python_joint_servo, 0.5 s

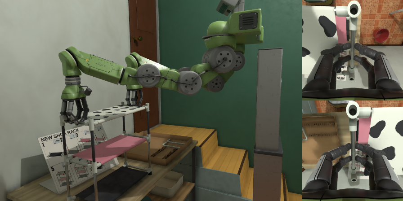R joints -34 43 52 19 119 150 65, 558 130 1175, 0 1 -100, 5 100 1, 4, tips 19 -8 145, 18 12 145, -18 12 145, -18 -8 144. L joints 35 57 34 21 57 -144 -71, 580 551 1176, 0 0 -100, 5 100 0, 4, tips 18 10 144, 18 -10 145, -18 -10 144, -18 10 145. Torso joints 822. Base. Camera -105 1192 1373, 46 -88 -14, -89 -46 -3
right.servo_j([-0.598, 0.747, 0.915, 0.333, 2.070, 2.619, 1.140])
right.gripper.move(0.004)
right.move_thumb(0.019, -0.008, 0.145)
right.move_index(0.018, 0.012, 0.145)
right.move_middle(-0.018, 0.012, 0.145)
right.move_ring(-0.018, -0.008, 0.144)
left.servo_j([0.617, 0.991, 0.588, 0.364, 0.999, -2.516, -1.236])
left.gripper.move(0.004)
left.move_thumb(0.018, 0.010, 0.144)
left.move_index(0.018, -0.010, 0.145)
left.move_middle(-0.018, -0.010, 0.144)
left.move_ring(-0.018, 0.010, 0.145)
torso.move(0.822)
base.move(0.000, 0.000, 0.000)

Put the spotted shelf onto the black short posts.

right.servo_j([-0.596, 0.720, 0.905, 0.363, 2.088, 2.596, 1.154])
right.gripper.move(0.000)
right.move_thumb(0.019, 0.021, 0.127)
right.move_index(0.018, -0.033, 0.107)
right.move_middle(-0.018, -0.033, 0.110)
right.move_ring(-0.018, 0.033, 0.112)
left.servo_j([0.616, 0.964, 0.581, 0.392, 0.982, -2.493, -1.252])
left.gripper.move(0.000)
left.move_thumb(0.018, -0.018, 0.127)
left.move_index(0.018, 0.033, 0.110)
left.move_middle(-0.018, 0.033, 0.109)
left.move_ring(-0.018, -0.030, 0.114)
